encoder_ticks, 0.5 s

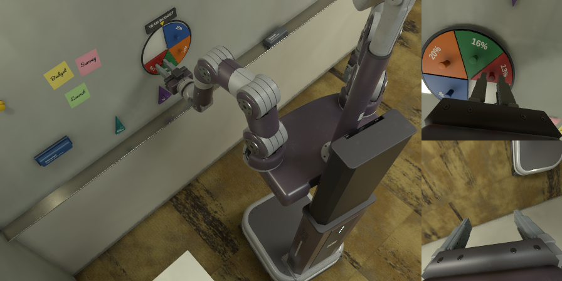R joints 49 41 39 88 0 12 -49, 297 -458 853, 0 0 -100, 0 100 0, 94. L joints 13 13 67 87 -1 -77 0, 565 299 1111, 98 21 0, -21 98 1, 24. Torso joints 799. Base. Camera -430 583 2237, 47 -21 -86, -49 -87 -6
2604,2515,2494,3045,2048,2187,1491,94,2194,2200,2808,3040,2038,1167,2044,24,799,0,0,2048

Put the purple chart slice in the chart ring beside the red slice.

2604,2515,2494,3044,2048,2188,1492,94,2202,2299,2868,2984,2030,1065,2420,24,799,0,0,2048
